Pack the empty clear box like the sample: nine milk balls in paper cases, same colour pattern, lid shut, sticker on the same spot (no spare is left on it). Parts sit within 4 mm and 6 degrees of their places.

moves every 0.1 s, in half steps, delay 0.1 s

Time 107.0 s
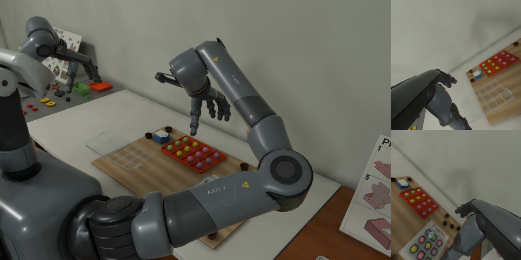C529 R507613464500600501557499582096t517487622i529606624m506607625r482607621e539594371 L404605520500600501443501418096t517513622i529394623m506393625r482393621e326614468

hold
B501500494
B504500479
R501500499 L503500500 B507500460
R507502499 B509500447
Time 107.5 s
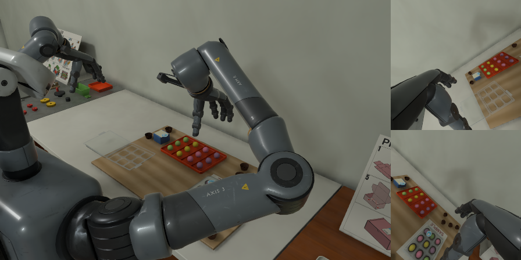C529 R512613459501600501561499579096t517487622i529606624m506607625r482607621e540594365 L413605521501600501438501421096t517513622i529394623m506393625r482393621e333614474

L508500500 B509499445
B508500453
B505500469
L493498499 B502500489
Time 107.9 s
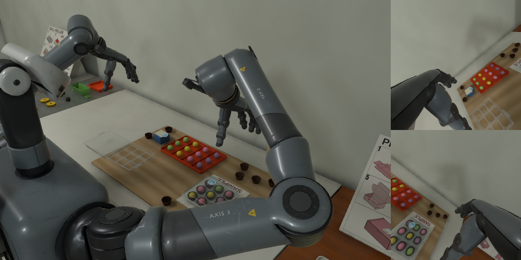C529 R528613446500600501572499569096t517487622i529606624m506607625r482607621e540594349 L439606522500600501427500431096t517513622i529394623m506393625r482393621e351614487

R493498504 L492500500
R494498503
hold
hold
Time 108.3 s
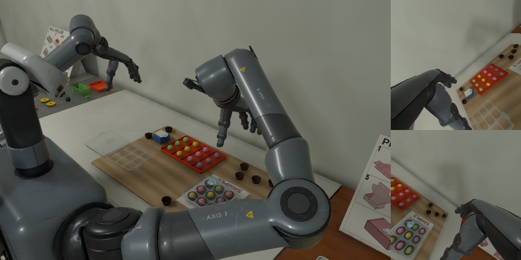C529 R526613447500600501572499569096t517487622i529606624m506607625r482607621e540594350 L437606522501600501428501431096t517513622i529394623m506393625r482393621e350614487

hold
hold
hold
hold
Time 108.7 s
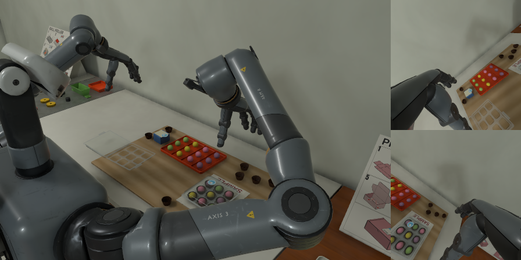C529 R527613447500600501572499569096t517487622i529606624m506607625r482607621e540594350 L437606522501600501428501431096t517513622i529394623m506393625r482393621e350614487

Lm500508500r500502501
Lm500530495r502525501
Li500501500m500553475r505554485
Lm500552454r505560459
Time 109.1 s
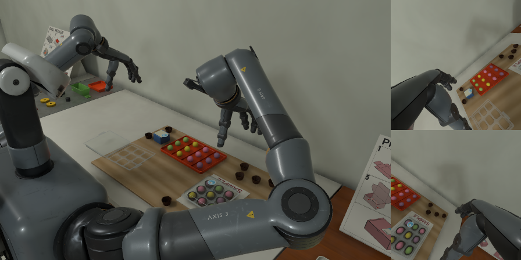C529 R527613447500600501572499569096t517487622i529606624m506607625r482607621e540594350 L437606522501600501428501431087t517513622i529394624m506425618r484420621e350614487

Lm500531457r502540447
hold
hold
Lm500501498r500500495
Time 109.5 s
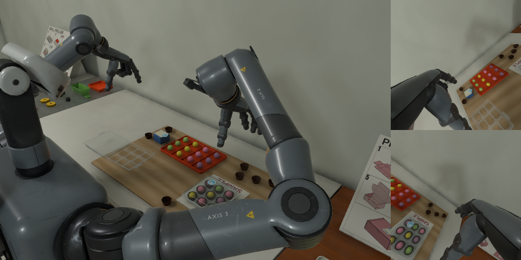C529 R527613447500600501572499569096t517487622i529606624m506607625r482607621e540594350 L437606522501600501428501431071t517513622i529395624m506456576r487460569e350614487

R501500496 L501502501t500497501i499508502
R509504486500502500500 L501516510t500492502i499514502
R519508470500504500500 L503530520t500488502i499515501
R533514451500504500500 L507550530t500489501i499511500
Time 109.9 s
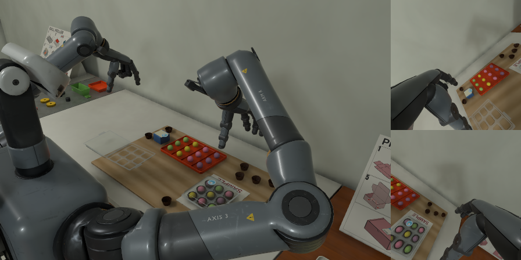C529 R529614444500600501573499568096t517487622i529606624m506607625r482607621e540594346 L438609524501600500428501431057t517506624i528408625m506456575r487460567e350616486

R544518434500506500500 L510564538t500489500i499510500
R553522420499506501500 L515578547t500490500i499511500
R556524411499506501500 L515586552t500490500i500505500
R556524411499506501500 L514590554t500490500i500504500
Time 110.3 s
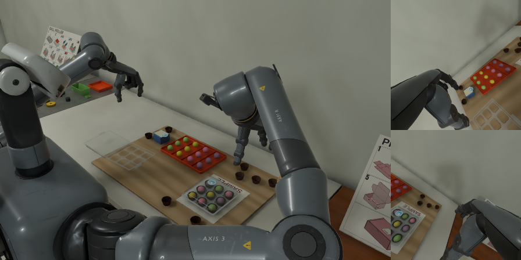C529 R540618427500600501576499565096t517487622i529606623m506607625r482607621e536595325 L441625534500600500428500431038t517493624i527420625m506456575r487460567e350622486

R556524411499506501500 L512588555t500498500i500505500r500500499
R557524413500506500500 L511588557t501488499i499517497m500500497r500500497
R556524417500506500500 L512590555t500499500i500501500m500500499r500499500
R547520428499506501500 L515590555500498500500t499498500m500500501r500500501
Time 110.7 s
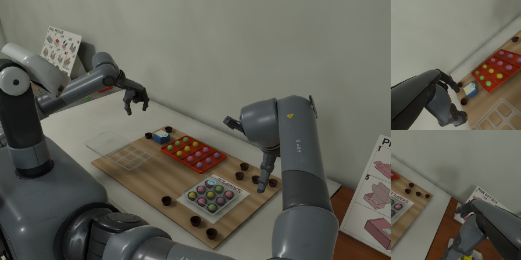C529 R552624408500600501579499562096t517487622i529606623m506607625r482607621e522588304 L444645546500600500428500431023t518483624i526431624m506456573r487460565e353628486

R537516444499506501500 L514590557t499502500m500500502
R527510462 L515588558m500500501
R517506475500502500500 L514584554
R509502489 L512566544503500500500
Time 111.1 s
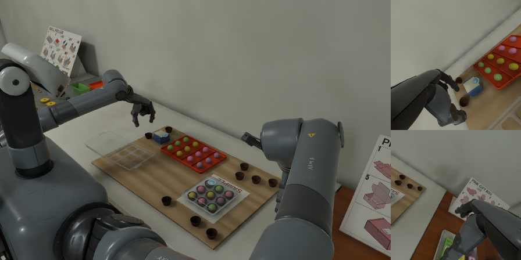C529 R558626398500600500580500560096t517487622i529606623m506607625r482607621e513582298 L447664559500600499428499430029t517485624i526423625m506456575r487460567e359635488

L508546531
R500500500 L507524518
R499500499 L506510509500500500500
L503504503
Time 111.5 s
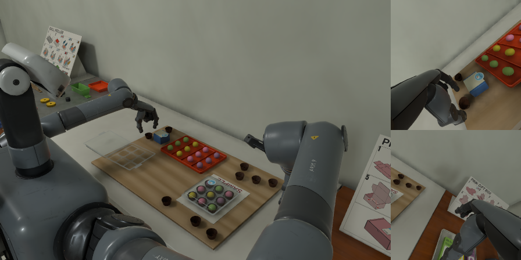C529 R559627398500600500580500559096t517487622i529606623m506607625r482607621e512582298 L448671564500600500428500430029t517485624i526422625m506456575r487460567e363638489

L500500500
hold
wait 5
L497498500
hold
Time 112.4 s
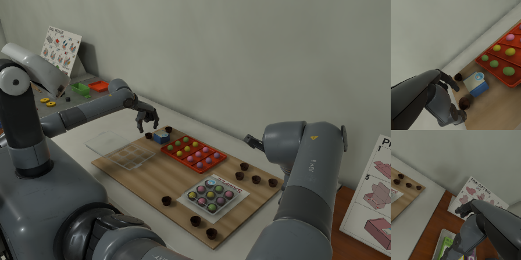C529 R559626398500600500580500559096t517487622i529606623m506607625r482607621e512582298 L448671564500600500428500430029t517485624i526422625m506456575r487460567e363638489

hold
L500504500
L500518500
L500534500
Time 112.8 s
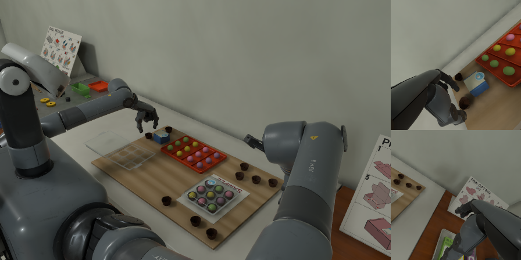C529 R559626398500600500580500559096t517487622i529606623m506607625r482607621e512582298 L448672564500600500428500430029t517485624i526422625m506456575r487460567e363639489

L499532501
L499522501
L499510499
hold
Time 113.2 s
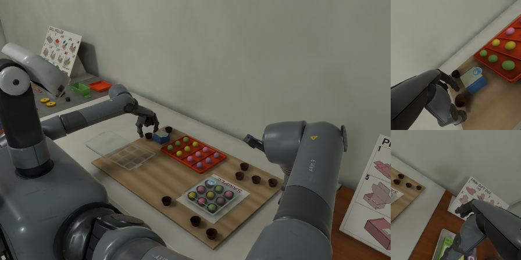C529 R559626398500600500580500559096t517487622i529606623m506607625r482607621e512582298 L448678564500600500428500430029t517485624i526422625m506456575r487460567e363640488

hold
L500500500
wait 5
L503500500
hold
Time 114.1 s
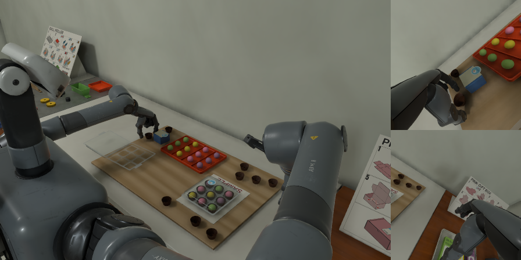C529 R559626398500600500580500559096t517487622i529606623m506607625r482607621e512582298 L448678564500600500428500430029t517485624i526422625m506456575r487460567e364641488

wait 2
Lt500494500i499506500
hold
Li499506500
Lt500495500i499507500
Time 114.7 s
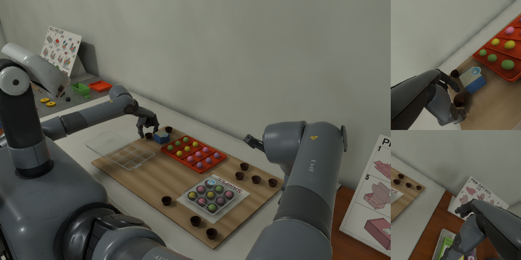C529 R559626398500600500580500559096t517487622i529606623m506607625r482607621e512582298 L448678564500600500428500430022t517481624i526428625m506456575r487460567e364641488

Lt500496500i499506500
Lt500496500i499507500
Lt500499499i500503499
Lt501497499i500504499m500500498r500500498
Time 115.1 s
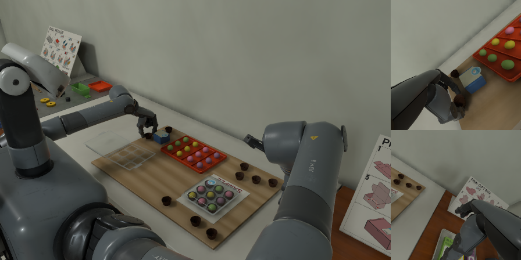C529 R559626398500600500580500559096t517487622i529606623m506607625r482607621e512582298 L448678564500600500428500430017t517478624i525433626m506456575r487460567e364641488

L499492499m500500497
L497480497r500500497
L494464489500504500500t500497500m500500498r500499498
L487450479500512500500
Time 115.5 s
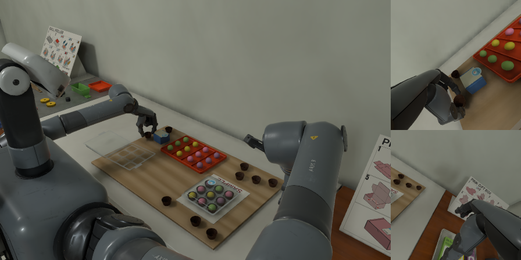C529 R559627398500600500580500559096t517487622i529606623m506607625r482607621e512582298 L448675563500600500428500431017t517478623i525434625m506456572r487460564e362639488

L479454462500522500500e458468491
L468472442500530500500e442472478
L461490429500532500500
L458504423499532499500
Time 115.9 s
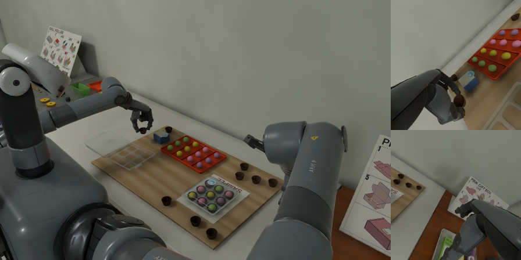C529 R559626398500600500580500559096t517487622i529606623m506607625r482607621e512582298 L442667553500600501417500445017t516478624i525434625m506456571r487459564e351634484

L462510431497532500500
L473508448499530501500
L483506466499524501500
L490506482499516499500
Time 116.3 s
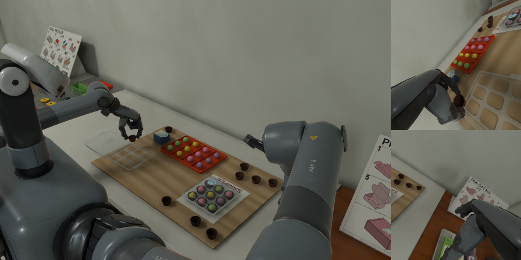C529 R559626398500600500580500559096t517487622i529606623m506607625r482607621e512582298 L435668540500600501406500465017t516478624i525434625m506456571r487459564e343633477

L496504493499508499500
L499500499
L500500500499500501500
L500500500
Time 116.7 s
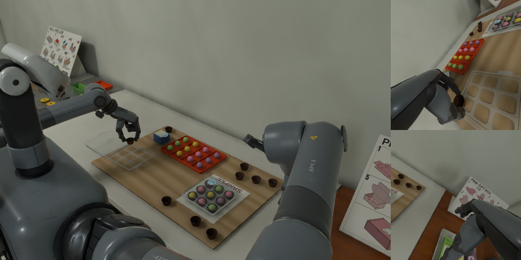C529 R559626398500600500580500559096t517487622i529606623m506607625r482607621e512582298 L434669538500600500405500470017t516478624i525434625m506456571r487459564e342634477

hold
L497500500
hold
hold
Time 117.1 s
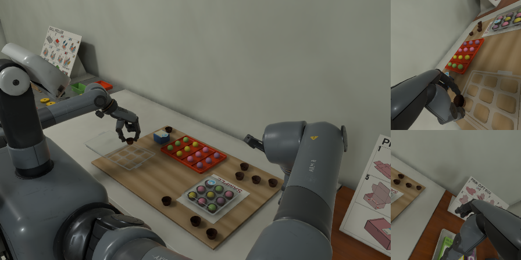C529 R559626398500600500580500559096t517487622i529606623m506607625r482607621e512582298 L434669538500600500405500470017t516478624i525434625m506456571r487459564e342634477

hold
L503516500
L504532499
L501530499
L500520500
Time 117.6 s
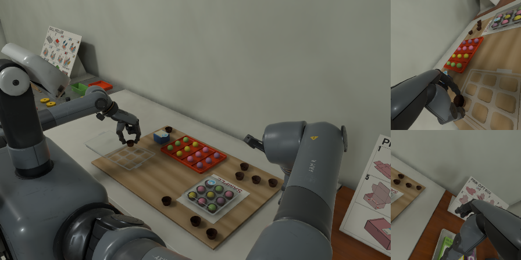C529 R559627398500600500580500559096t517487622i529606623m506607625r482607621e512582298 L435673538500600500405500470017t516478624i525434625m506456571r487459564e342635476

hold
hold
L501500499
hold
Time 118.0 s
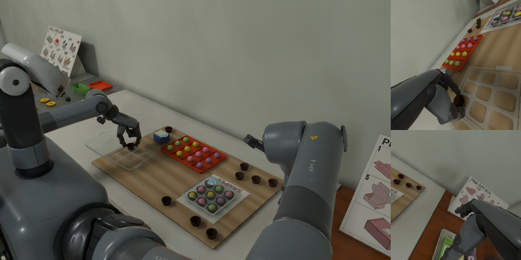C529 R559626398500600500580500559096t517487622i529606623m506607625r482607621e512582298 L435675538500600500405500470017t516478624i525434625m506456571r487459564e342636476

hold
hold
Lt501498500i500501500
Lt500499500i500501500
Lt500501500i500499500
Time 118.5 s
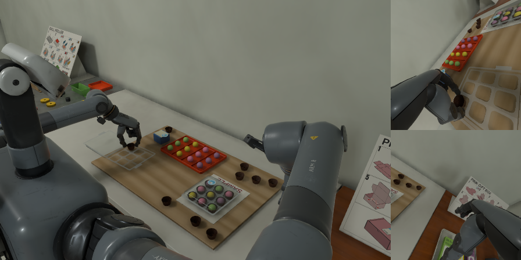C529 R559626398500600500580500559096t517487622i529606623m506607625r482607621e512582298 L435675538500600500405500470017t517478624i525433626m506456571r487459564e342636476

Lt500502500i500498500
Lt500503500i500497500
Lt500503500i500497500
Lt500501500i500496500m500500501r500500501
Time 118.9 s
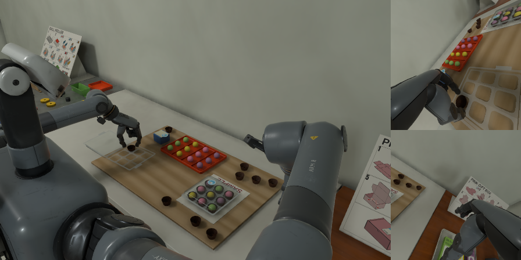C529 R559626398500600500580500559096t517487622i529606623m506607625r482607621e512582298 L435675538500600500405500470021t516481624i526430626m506456571r487459564e342636476

Lt500499500m500500502r500501502
Lt500498500m500500503r500501503
hold
L501492501
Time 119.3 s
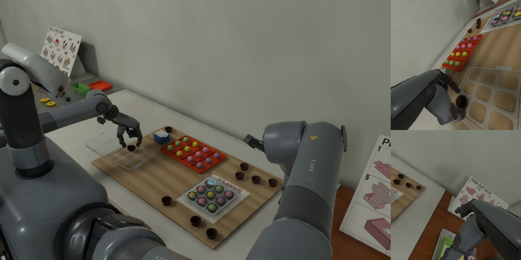C529 R559626398500600500580500559096t517487622i529606623m506607625r482607621e512582298 L435675538500600500405500470022t516480624i526428626m506456574r487460566e342636476

L503478506
L511466514500498500500
L524458527500494500500
L539462543500488500500
